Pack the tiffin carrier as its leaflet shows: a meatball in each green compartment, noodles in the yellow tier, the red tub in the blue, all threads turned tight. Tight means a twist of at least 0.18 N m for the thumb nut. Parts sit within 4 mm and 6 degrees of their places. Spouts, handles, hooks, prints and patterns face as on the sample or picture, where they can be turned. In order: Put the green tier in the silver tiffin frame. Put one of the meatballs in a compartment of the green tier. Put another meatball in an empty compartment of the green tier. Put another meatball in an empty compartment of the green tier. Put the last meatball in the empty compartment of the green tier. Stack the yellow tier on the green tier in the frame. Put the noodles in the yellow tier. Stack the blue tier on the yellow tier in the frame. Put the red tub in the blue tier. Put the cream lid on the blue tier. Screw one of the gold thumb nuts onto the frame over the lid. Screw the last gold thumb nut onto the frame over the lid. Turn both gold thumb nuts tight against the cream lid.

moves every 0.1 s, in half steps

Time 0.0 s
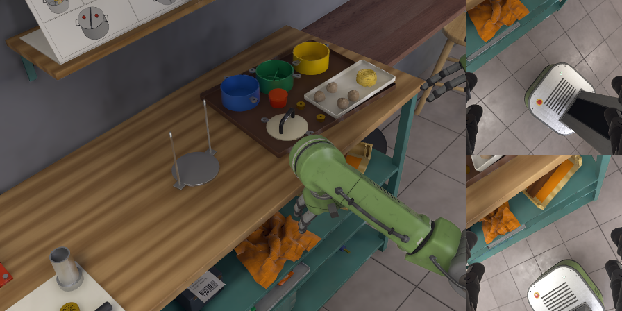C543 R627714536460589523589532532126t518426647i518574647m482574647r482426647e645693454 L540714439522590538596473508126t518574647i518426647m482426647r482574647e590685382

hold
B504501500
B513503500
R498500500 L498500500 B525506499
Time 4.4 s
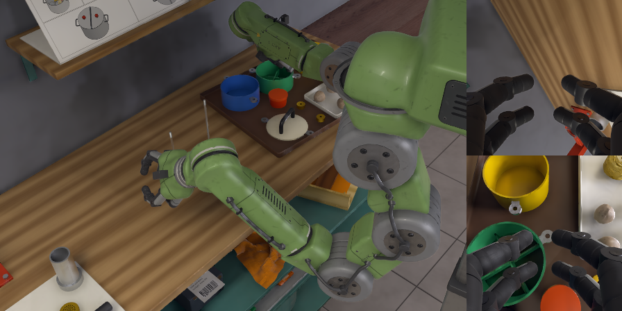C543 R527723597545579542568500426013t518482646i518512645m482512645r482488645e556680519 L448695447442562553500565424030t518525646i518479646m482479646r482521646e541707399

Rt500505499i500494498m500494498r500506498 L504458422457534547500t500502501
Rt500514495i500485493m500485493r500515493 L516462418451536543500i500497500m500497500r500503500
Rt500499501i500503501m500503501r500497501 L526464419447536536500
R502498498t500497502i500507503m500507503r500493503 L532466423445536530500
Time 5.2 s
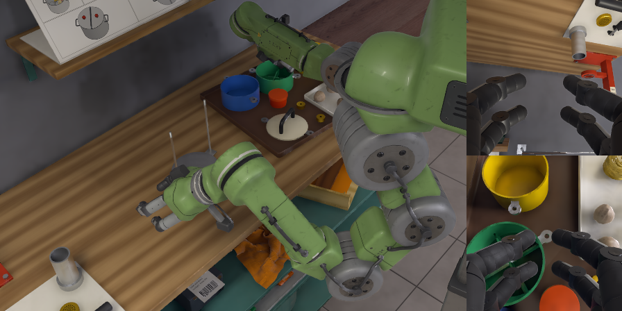C543 R528723597545579542568500427015t518484647i518516647m482515647r482485647e557680519 L457683419437566541446500416036t518526647i518474646m482474646r482526646e541704397

L506498494496502500500
L502498498
hold
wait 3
R502498498 L504500496
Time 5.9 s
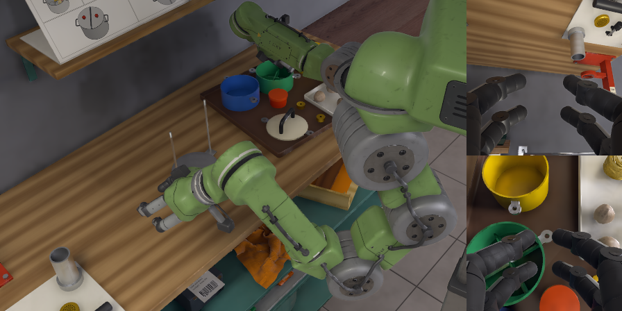C543 R528723597545579542568500427015t518484647i518516647m482516646r482484646e557680519 L457683419437567541446500416036t518526647i518474646m482474646r482526646e541703397

hold
hold
R502498498e498520502 Le470514497
Le470514497
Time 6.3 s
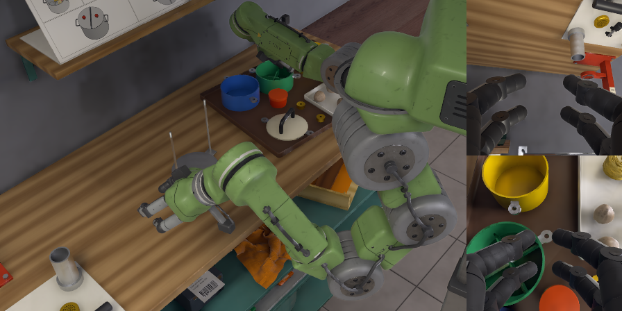C543 R528723597545579542568500427015t518484647i518516647m482516646r482484646e557682519 L458683419437567541446500416036t518526647i518474646m482474646r482526646e541704397

R502498498 Le474512497
hold
R502508498
R500524500 L502498498
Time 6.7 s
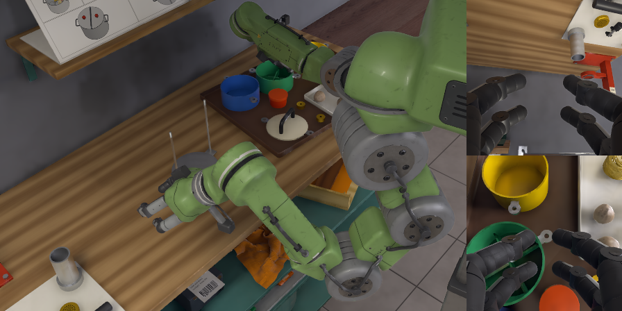C543 R528724596545579542568500427015t518484647i518516647m482516646r482484646e557683519 L457683419437567541446500416036t518526647i518474646m482474646r482526646e541704397

R500538500e498502502 Le478512499
R500546498
R502548498
R500542500
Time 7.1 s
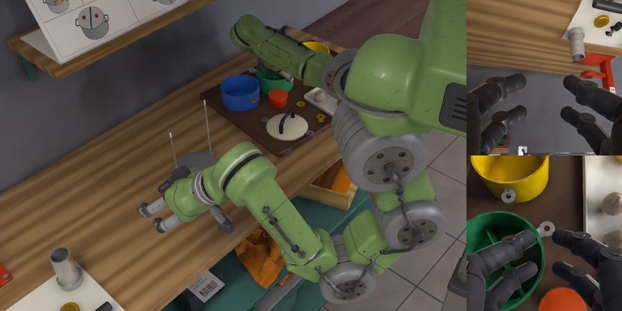C543 R527733597545579542568500426015t518484647i518516647m482516646r482484646e556684519 L457683419437567541446500416036t518526647i518474646m482474646r482526646e538706397

R502538498
R502528498
R502518498
hold
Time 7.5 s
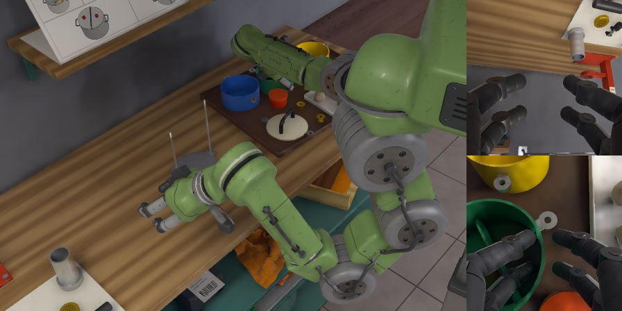C543 R527740597545579542568500426015t518484647i518516647m482516646r482484646e556686519 L457683419437567541446500416036t518526647i518474646m482474646r482526646e539706397

hold
hold
Rt500505500i500494500m500495500r500505500
hold
Rt500505500
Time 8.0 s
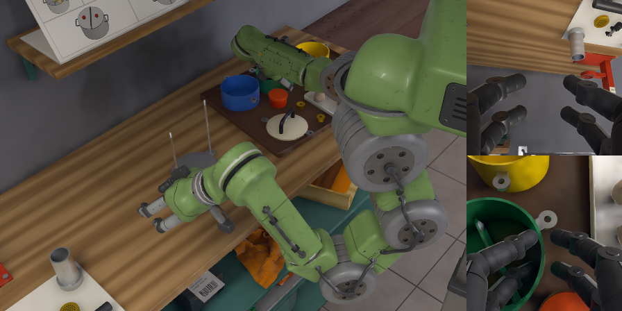C543 R527740597545579542568500427008t518488647i518512647m482513647r482487647e557686519 L457683419437567541446500416036t518526647i518474646m482474646r482526646e539706397

Rt500506500i500494500m500495500r500505500
Rt500500499i500494500m500495500r500505500
Rt500499500i500494500m500495500r500505500
R502488498500498500500i500499499m500495500r500505500
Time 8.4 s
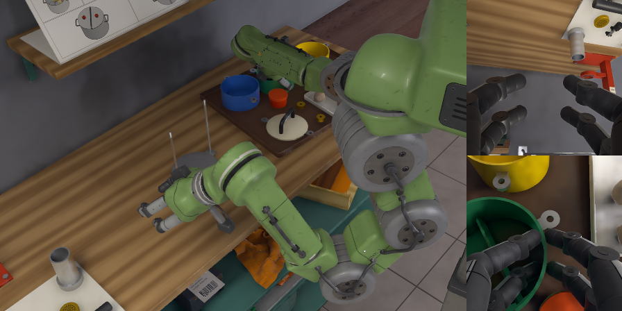C543 R527740597545579542568500427002t518490646i518508648m482508647r482491647e557686519 L457683419437567541446500416036t518526647i518474646m482474646r482526646e539706397

R502470498t500511496i500485492m500487494r500514493
R502444498496492502500t500522489i500472482m500474483r500528483
R502418498494482504500t500525486i500468479m500468478r500532478
R498402492492474504500t500526485i500466477m500466476r500535475e514490490
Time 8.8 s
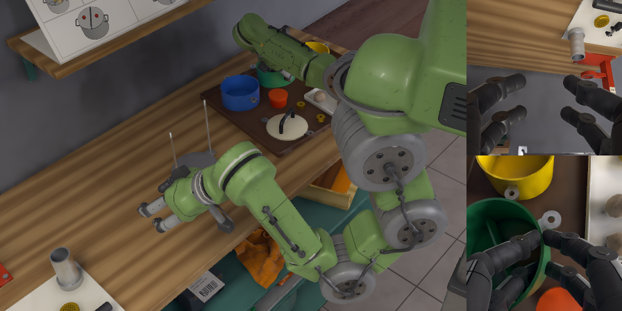C543 R527730597541581543573499432000t518492646i518505646m482506646r482493646e559685517 L457683419437567540446500416036t518526647i518474646m482474646r482526646e539706397

R491398478492472504500t500526484i500465475m500466475r500536474e508486486
R475408459492470504500e501486480
R462424439492468504500 Le494502500
R450442425494468502500
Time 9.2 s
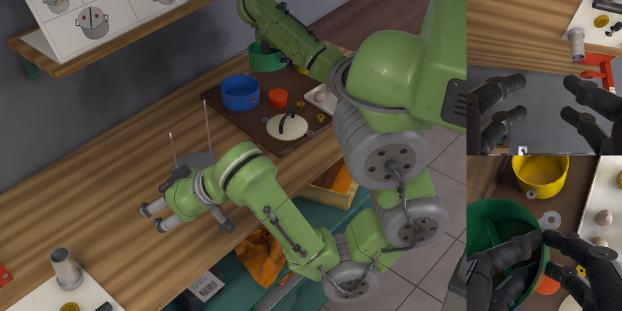C543 R522711589528584546586499450000t518493646i518505646m482506645r482493646e560683513 L458683419437567541446500416036t518526647i518474646m482474646r482526646e539705397

R444454418494470502500
R442460416496470504500
R444462414496468504500
R444464414498468502500
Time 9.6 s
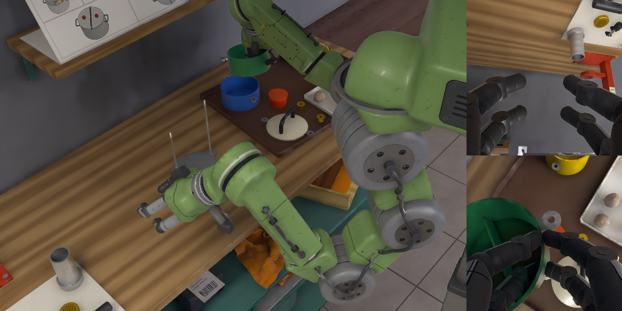C543 R510702572515586549596499471000t518493646i518505646m482506645r482493646e560681504 L457683419437567540446500416036t518526647i518474646m482474646r482526646e538706397

R444464414498468502500
R444466414500470502500
R444466416500470504500
R444466416502468504500
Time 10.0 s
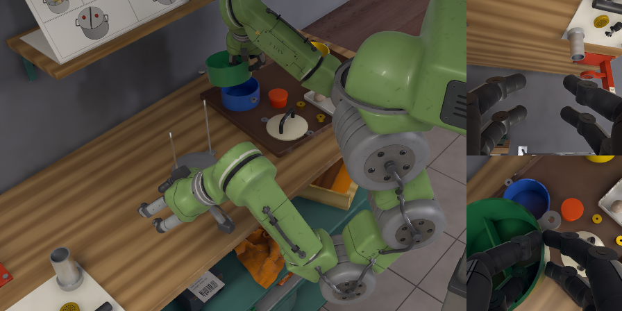C543 R497695554503586551600501494000t518493646i518505646m482506645r482493646e558679497 L457683419437567540446500416036t518526647i518474646m482474646r482526646e538706397

R444464416504468502500
R446464416504468502500
R446464416504468502500
R444474416506470502500
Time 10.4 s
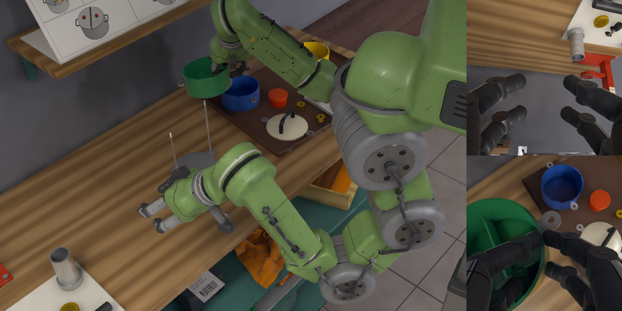C543 R485687536489584553598502517000t518493646i518505646m482506645r482493646e555676489 L457683419437567541446500416036t518526647i518474646m482474646r482526646e538706397

R444490416508470502500
R456522429508470502500
R473558453508470502500
R489574478508474502500
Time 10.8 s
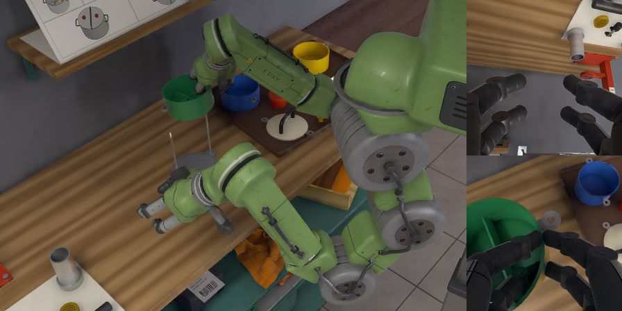C543 R474692521477581554592500539000t518493646i518505646m482506645r482493646e555681483 L457683419437567541446500416036t518526647i518474646m482474646r482526646e538706397

R500564494506482504500
R504538500504490504500
R504516502
R502502500500498500500
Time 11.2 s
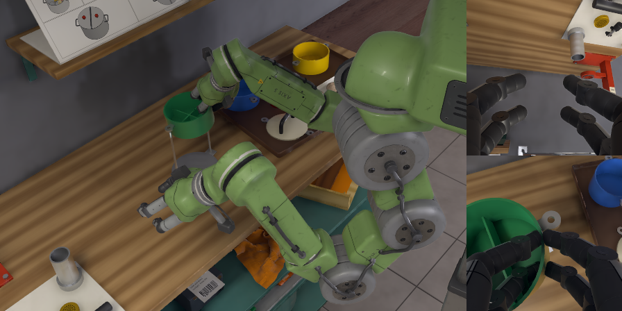C543 R474701520471579555588500547000t518493646i518505646m482506645r482493646e560688482 L457683419437567541446500416036t518526647i518474646m482474646r482526646e538706397

hold
hold
R504500502498498504500t501526484i499466476m499466476
R506504502496496508500
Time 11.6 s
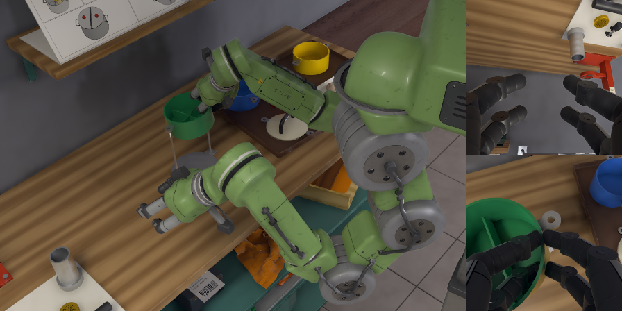C543 R474701520470579554588501548000t518493646i518505646m482506645r482493646e560688482 L457683419437567541446500416036t518526647i518474646m482474646r482526646e538706397

R506508502496494512500
R504508504496494512500
R504506504496494510500
R504506500496496508500
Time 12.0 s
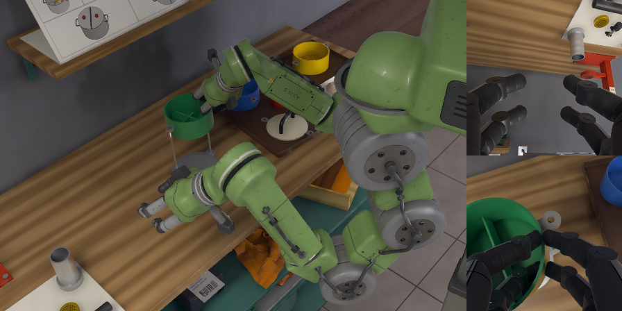C543 R474703521462578550586509551000t518493646i518505646m482506645r482493646e565692483 L457683419437567541446500416036t518526647i518474646m482474646r482526646e538706397

R502502500
hold
hold
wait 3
R504500500
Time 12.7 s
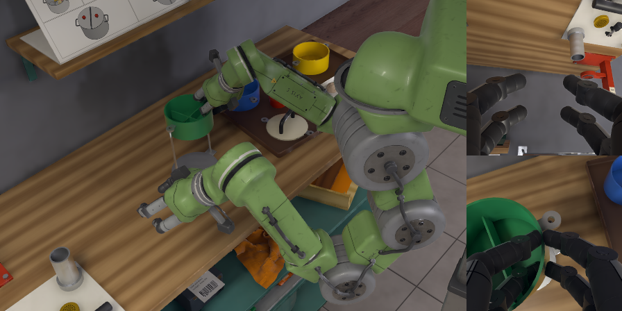C543 R474704521460578549585511552000t518493646i518505646m482506645r482493646e565693483 L457683419437567541446500416036t518526647i518474646m482474646r482526646e538706397

R504500502
hold
hold
hold
R502502500
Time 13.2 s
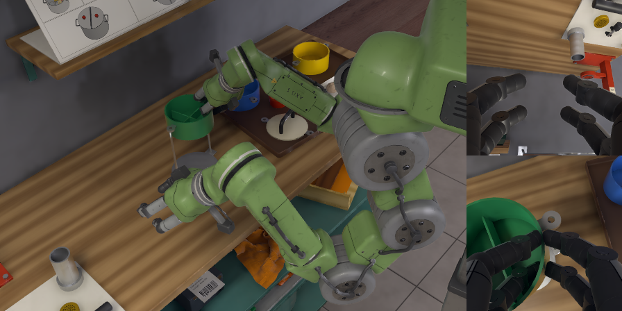C543 R474704521461578549585511552000t518493646i518505646m482506645r482493646e566693483 L457683419437567541446500416036t518526647i518474646m482474646r482526646e538706397

R502506500500498500500
R502508500
R502508500
R502510500
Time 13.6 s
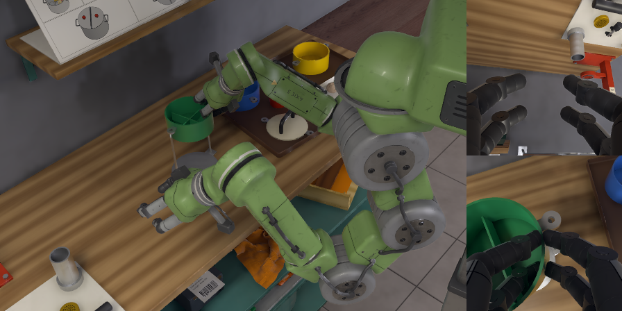C543 R474706521460578549585511552000t518493646i518505646m482506645r482493646e566694483 L457683419437567541446500416036t518526647i518474646m482474646r482526646e538706397

R502512498
R502512498
Rt501526484i499466478m499466477r499536474
hold
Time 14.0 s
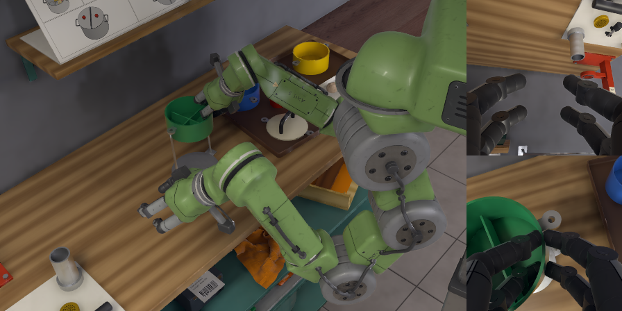C543 R474706521459577549585511552000t518493645i518505646m482506645r482493646e567694483 L457683419437567541446500416036t518526647i518474646m482474646r482526646e538706397

hold
R502502500
R502492500
R502486500i499465476m499466476r499536473
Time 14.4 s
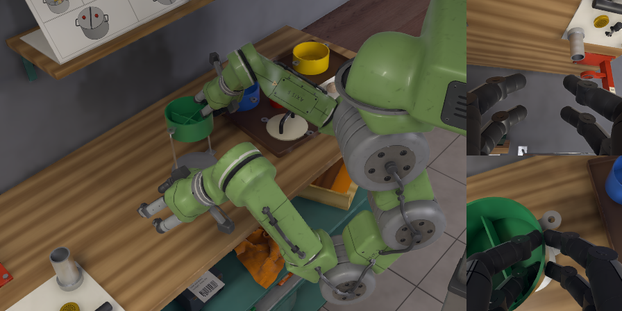C543 R474705521460578549585511552000t519493645i518505646m482506645r482493646e566694483 L457683419437567541446500416036t518526647i518474646m482474646r482526646e538706397

R502480500
R504484498
hold
hold
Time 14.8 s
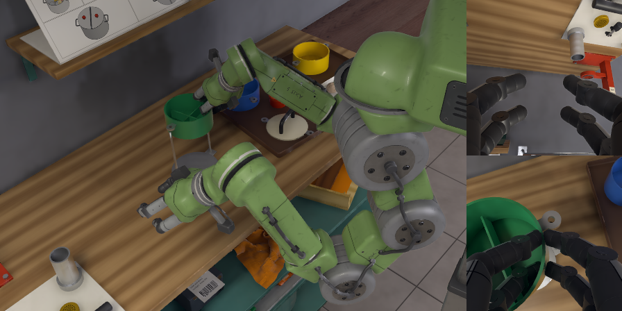C543 R474703521460578549585511552000t519493645i518505646m482506645r482494646e565693483 L457683419437567541446500416036t518526647i518474646m482474646r482526646e538706397

hold
R502502500500502498500
R500504500502502496500
R500502498502502498500
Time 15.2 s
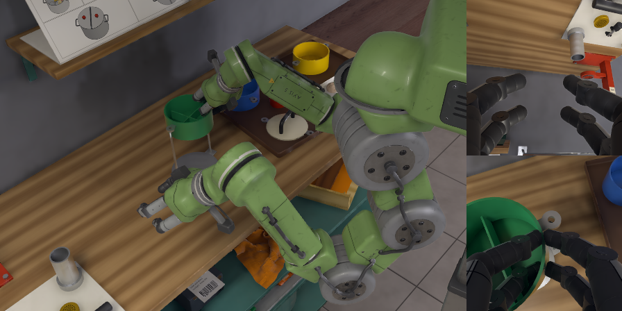C543 R473704521462578550585508552000t519493645i518505646m482506645r482494646e565692483 L457683419437567541446500416036t518526647i518474646m482474646r482526646e538706397

R502500498
R504498500
hold
hold
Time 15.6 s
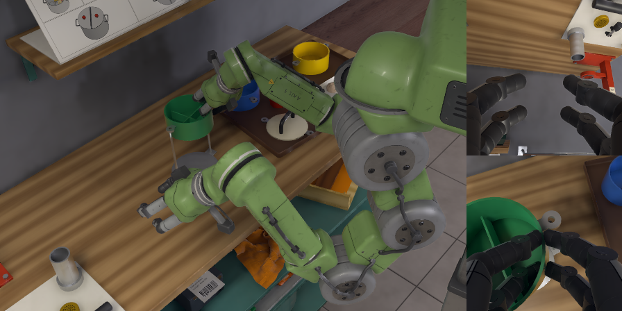C543 R474704521462578550585508551000t519493645i518505646m482506645r482494646e565692483 L457683419437567541446500416036t518526647i518474646m482474646r482526646e538706397

R502502500
R502508500
R502508500
R504508500
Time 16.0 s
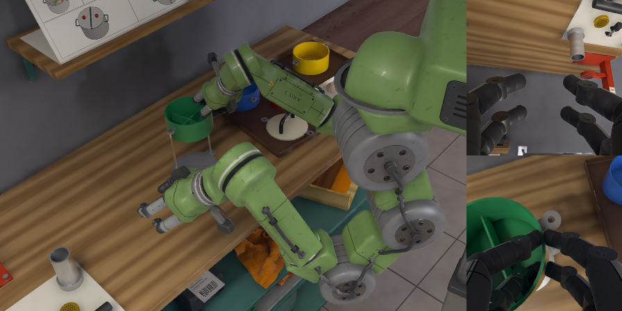C543 R473706521462578550586509551000t519493645i518505646m482506645r482494646e565693483 L457683419437567541446500416036t518526647i518474646m482474646r482526646e538706397

R504510500
R504512500
R504512500
Ri499465476m499467477r499536474
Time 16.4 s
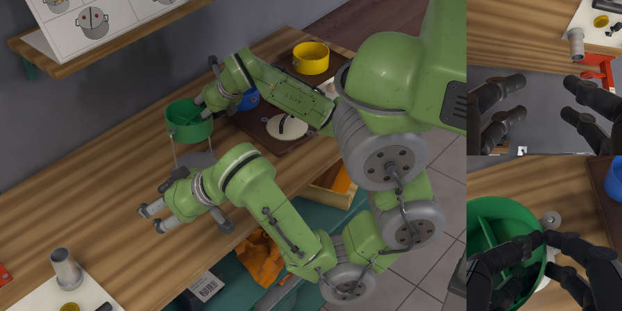C543 R473708521462578550586509551000t519494645i518506646m482505645r482493646e566694483 L457683419437567541446500416036t518526647i518474646m482474646r482526646e538706397

hold
hold
R504490498
R504480500
R502476500i499464475r499536474
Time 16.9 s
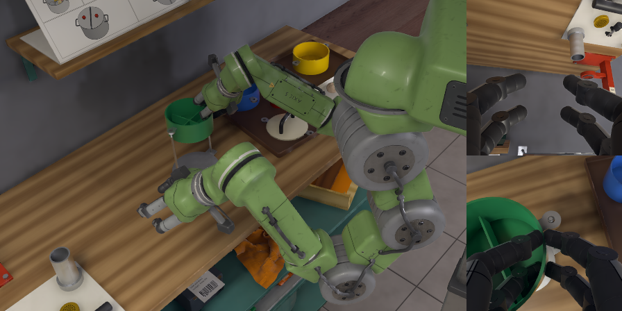C543 R474706521462578550586509551000t519494645i518506646m482506645r482494646e565693483 L457683419437567541446500416036t518526647i518474646m482474646r482526646e538706397

R502476500
hold
hold
R502496500
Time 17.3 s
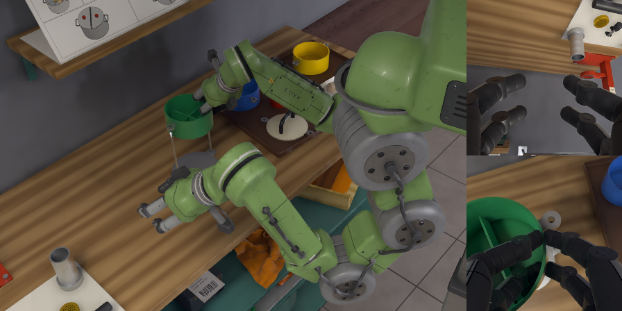C543 R474703521462578550586509551000t519494645i518506646m482505645r482494646e564692483 L457683419437567541446500416036t518526647i518474646m482474646r482526646e538706397

hold
hold
R502500500500500498500
R502502500502500498500
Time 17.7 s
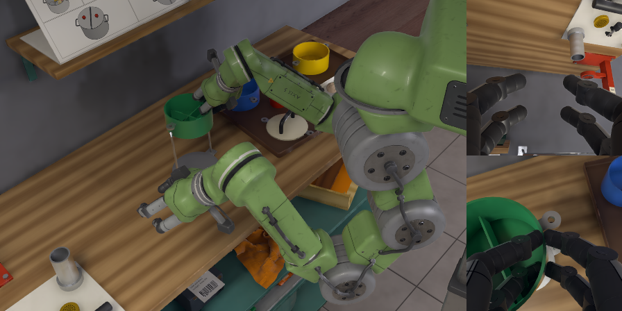C543 R474703521463578550586508551000t519494645i518506646m482506645r482494646e564692483 L457683419437567541446500416036t518526647i518474646m482474646r482526646e538706397

R502502500502502498500
R504504500502502498500
hold
hold
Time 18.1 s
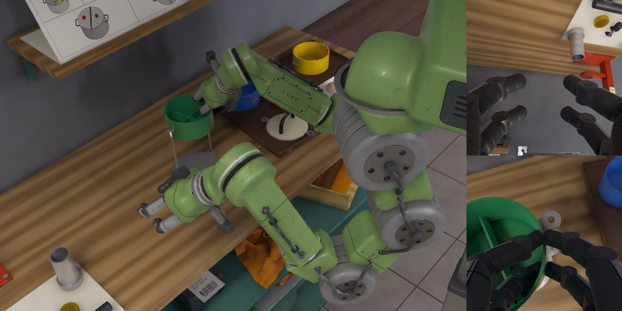C543 R474704521465578551586506551000t519494645i518506646m482505645r482494646e564692483 L457683419437567541446500416036t518526647i518474646m482474646r482526646e538706397

hold
R502502500500500500500
R502506500
R502508500
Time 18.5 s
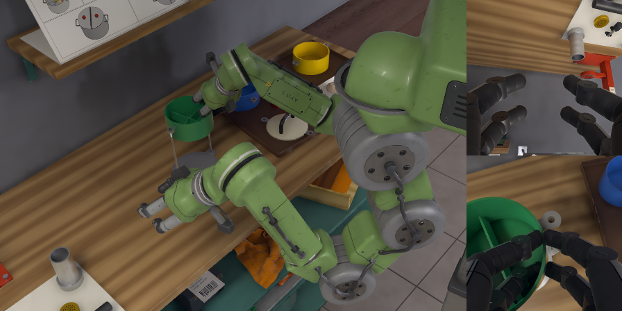C543 R474705521465578552586505551000t519494645i518506646m482505645r482494646e564692483 L457683419437567541446500416036t518526647i518474646m482474646r482526646e538706397

R504508500
R504510500
R504512500
R502508500m499467478
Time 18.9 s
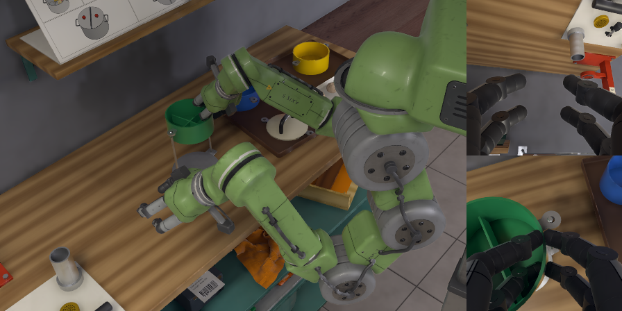C543 R474708521465578552586505550000t519494645i518506646m482505645r482494646e565693483 L457683419437567541446500416036t518526647i518474646m482474646r482526646e538706397

hold
hold
hold
R504518500
R504542500
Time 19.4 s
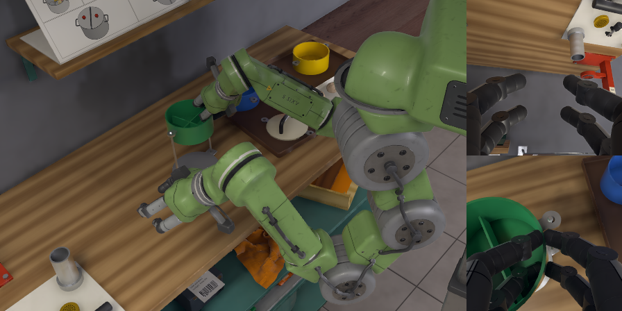C543 R474709521465578552586506551000t519494645i518506646m482506645r482494646e565694483 L457683419437567541446500416036t518526647i518474646m482474646r482526646e538706397

R504564500
R504592498t500524485i500464474m500466476r500535475
R500586502
R502582500
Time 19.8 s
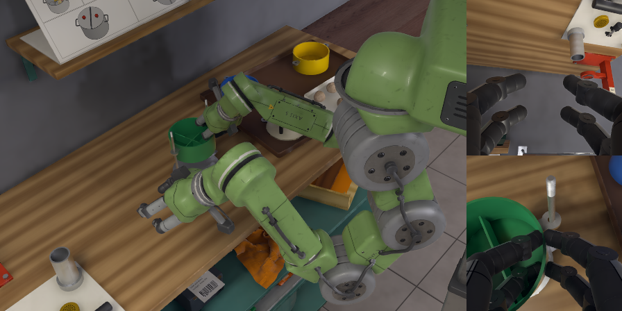C543 R473725521465578552586505550000t518494645i518505646m482506645r482494646e569699482 L457683419437567541446500416036t518526647i518474646m482474646r482526646e538706397

R504574498
R504564498
R504542500
R502524500
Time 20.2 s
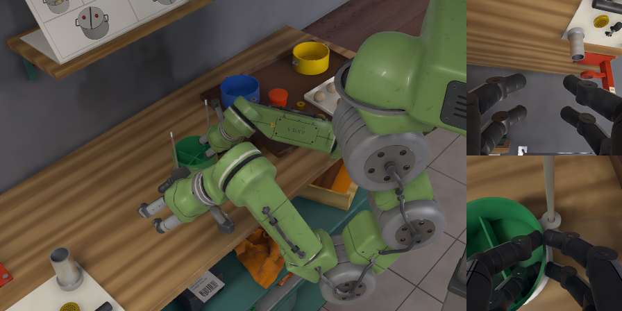C543 R474739521465578552586505550000t518494645i518505646m482506645r482494646e572702482 L457683419437567541446500416036t518526647i518474646m482474646r482526646e538706397

R502510500
hold
hold
Rt500519489i500471482m500473483r500528483
Rt500507497i500489495m500490495r500510495
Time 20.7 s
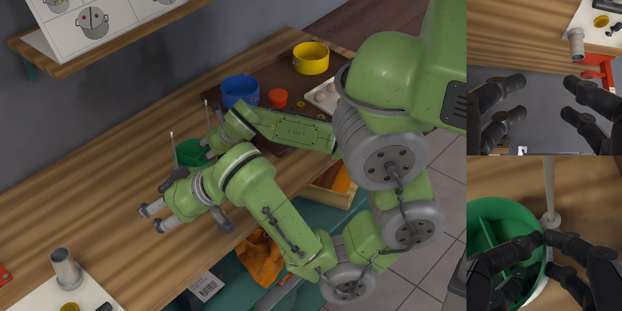C543 R474740521465578551586506550000t518494645i518506646m482506645r482493646e572702482 L457683419437567541446500416036t518526647i518474646m482474646r482526646e538706397

Rt500499500i500501500m500501500r500499500
Rt500499500m500501500
Rt500499500i500501500m500502500r500499500
Rt500499500i500502500m500502500r500499500
Rt500496500i500506500m500505500r500495500
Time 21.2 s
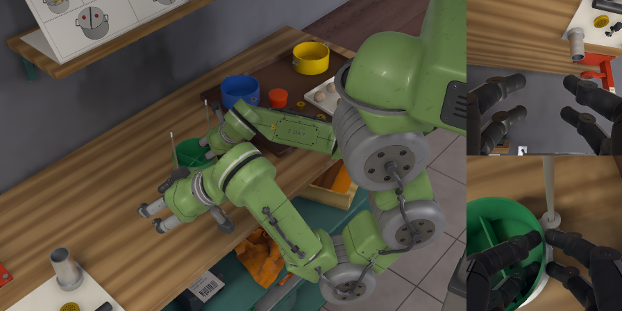C543 R474740521465578551586506551002t518490646i518509647m482509646r482490647e572702482 L457683419437567541446500416036t518526647i518474646m482474646r482526646e538706397

Rt500494500i500507500m500506501r500494500
Rr500496500
Rt500498501i500503500
R502496500
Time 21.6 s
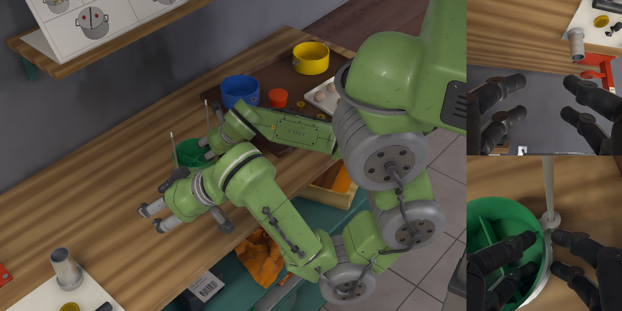C543 R474740521465578551586506551013t518485647i518515647m482514647r482486647e572702482 L457683419437567541446500416036t518526647i518474646m482474646r482526646e538706397

R502484500
R502470500
R502460500
R502456500
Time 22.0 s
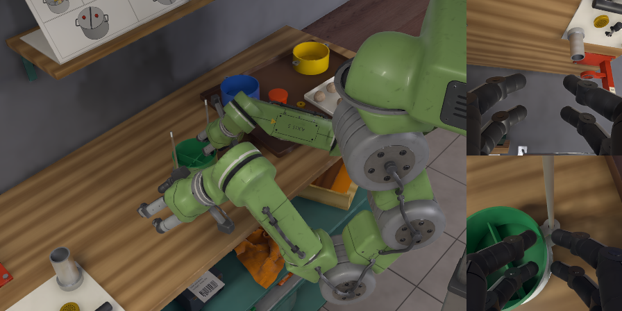C543 R474734521465578551586506551013t518486647i518515647m482514647r482486647e571701482 L457683419437567541446500416036t518526647i518474646m482474646r482526646e538706397

R502460500
R502466500
R502482500
R502492500
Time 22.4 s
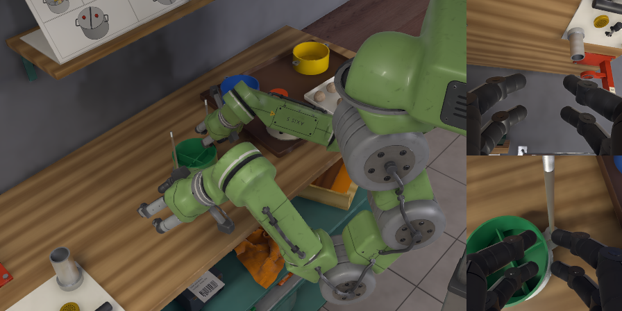C543 R474728521465578551586506551013t518486647i518515647m482514647r482486647e570700482 L457683419437567541446500416036t518526647i518474646m482474646r482526646e538706397

hold
hold
R502480500498502500500t500498500i500502500m500503500r500498500
R502454500496504502500t500492500i500507500m500508500r500492500
R502424502488514504500t500488500i500512500m500513500r500487500
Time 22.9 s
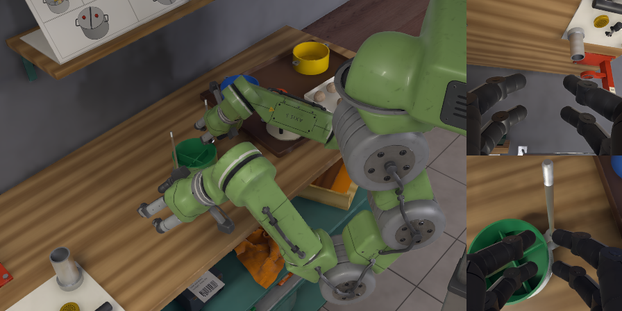C543 R474724521465579551587507549017t518483647i518517647m482516647r482484647e569698482 L457683419437567541446500416036t518526647i518474646m482474646r482526646e538706397

R504406502480524505500r500489500
R516400510476530507500
R535416521474532507500
R563458534474532507500
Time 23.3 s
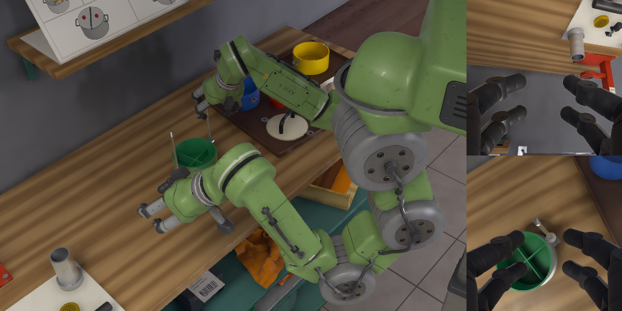C543 R477705523470585544594518529037t518473647i518527647m482527647r482473647e562690485 L457683419437567541446500416036t518526647i518474646m482474646r482526646e538706397

R587502547474532505500
R599526553476534503500
R599532553476536503500
R597534551476536501500
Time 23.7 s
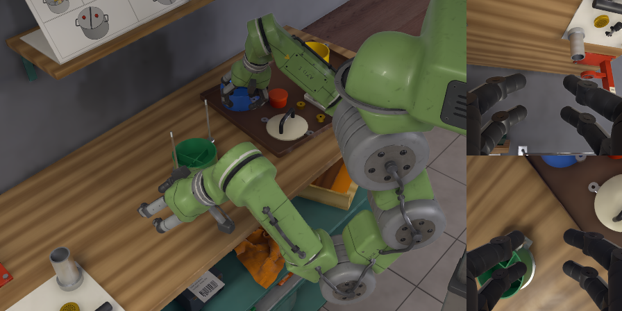C543 R496708533476591534597525502037t518473647i518527647m482527647r482473647e572692489 L458683419437567541446500416036t518526647i518474646m482474646r482526646e538706397

R597534553478536499500
R597534553478536499500
R597532551478536499500
R597532551480536497500
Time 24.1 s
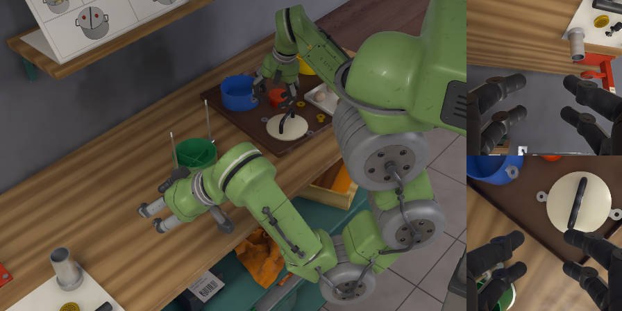C543 R516715544483596523593523473037t518473647i518527647m482527647r482473647e582695492 L457683419437567541446500416036t518526647i518474646m482474646r482526646e538706397

R597532551482536495500
R597532551482536495500
R595532551482536495500
R595532551482536493500
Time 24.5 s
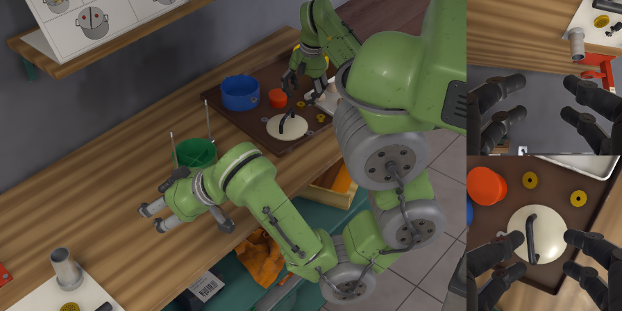C543 R537722555490599513583516447037t518473647i518527647m482527647r482473647e588695494 L457683419437567541446500416036t518526647i518474646m482474646r482526646e538706397

R595532551484538492500e516482516 Le500502500
R593532549484538492500e513478518 Le500502500
R589530545486534492500
R569524536490526494500
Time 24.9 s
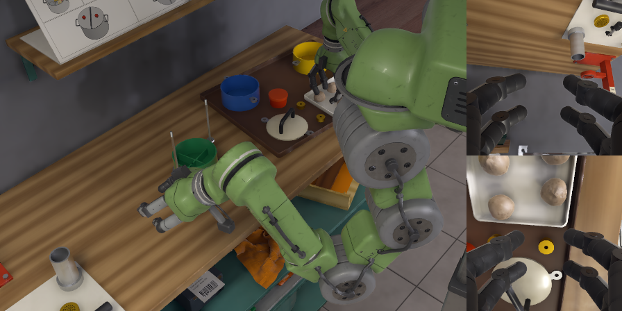C543 R556730565497600503566504425037t518473647i518527647m482527647r482473647e591692498 L457683419437567541446500416036t518526647i518474646m482474646r482526646e538706397

R547514525494518494500
R526506511498510496500
hold
hold
